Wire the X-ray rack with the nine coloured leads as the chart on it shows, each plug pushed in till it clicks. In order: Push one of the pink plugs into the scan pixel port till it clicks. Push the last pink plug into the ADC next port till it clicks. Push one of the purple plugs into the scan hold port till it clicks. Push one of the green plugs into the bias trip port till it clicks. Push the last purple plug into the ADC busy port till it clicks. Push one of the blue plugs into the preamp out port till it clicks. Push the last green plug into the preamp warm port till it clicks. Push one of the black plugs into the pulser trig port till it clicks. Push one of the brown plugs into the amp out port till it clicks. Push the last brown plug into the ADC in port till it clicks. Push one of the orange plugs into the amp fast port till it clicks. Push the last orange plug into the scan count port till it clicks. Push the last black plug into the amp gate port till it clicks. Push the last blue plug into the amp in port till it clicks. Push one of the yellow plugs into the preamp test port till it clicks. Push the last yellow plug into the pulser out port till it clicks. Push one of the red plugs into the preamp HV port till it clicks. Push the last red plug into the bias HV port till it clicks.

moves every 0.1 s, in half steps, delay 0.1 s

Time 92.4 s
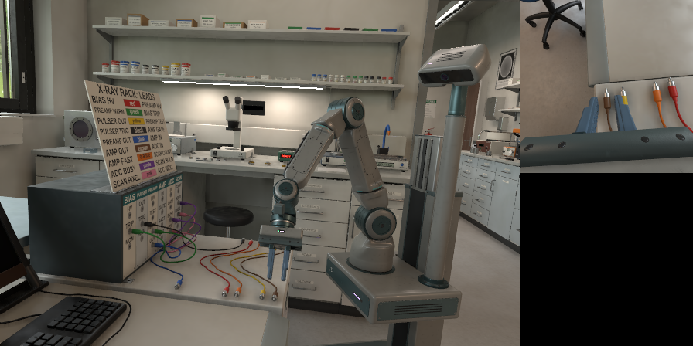C508 R516600461491581442401500515023e566490541

hold
hold
hold
hold
hold
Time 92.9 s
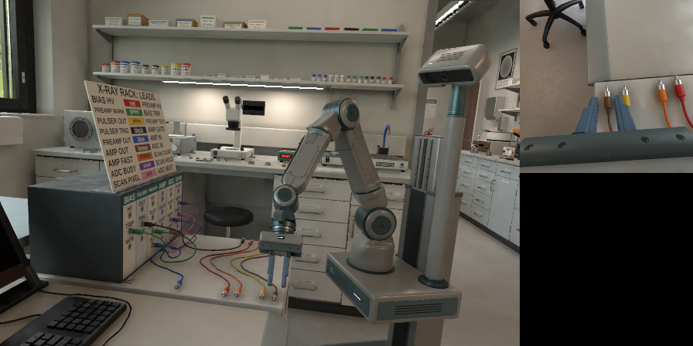C508 R516600461491581442401500515023e565491541

hold
Re503498493
R497498499
hold
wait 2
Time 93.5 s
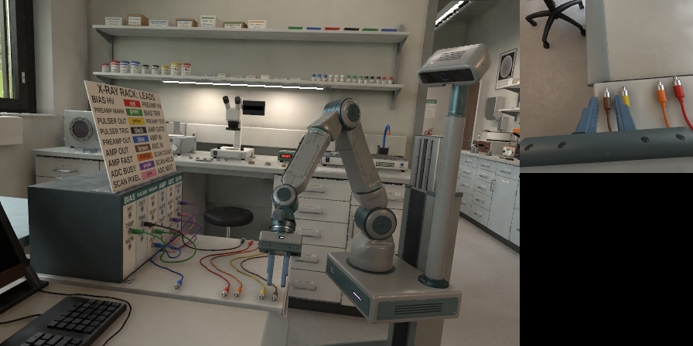C508 R516600461491581442401500515023e565490540

R499510496
R498520494
R498526494
R499524496
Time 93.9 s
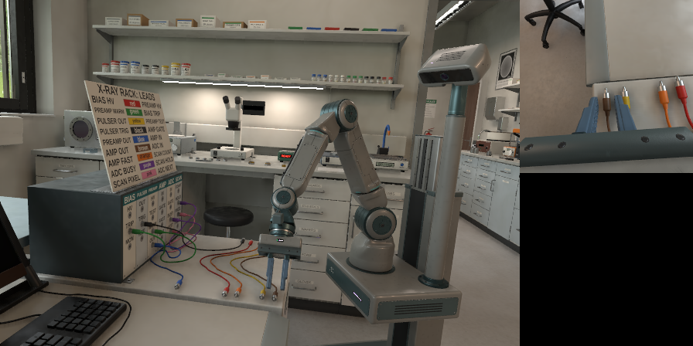C508 R515604460491581442401500515023e562492539

R499518498
R500510500
hold
R500500500
